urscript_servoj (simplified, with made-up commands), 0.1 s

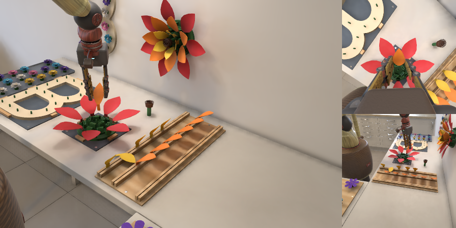R joints -15 -3 49 87 7 39 -43, 563 166 117, 13 11 -99, 79 -61 3, 37. Torso joints 216. Base. Camera 53 -737 647, 59 62 -51, 74 -66 6
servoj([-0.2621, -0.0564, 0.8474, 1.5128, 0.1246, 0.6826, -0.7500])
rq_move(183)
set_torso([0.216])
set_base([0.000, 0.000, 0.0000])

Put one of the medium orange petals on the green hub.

servoj([-0.2656, -0.0492, 0.8511, 1.5101, 0.1256, 0.6762, -0.7566])
rq_move(184)
set_base([0.000, 0.000, 0.0001])
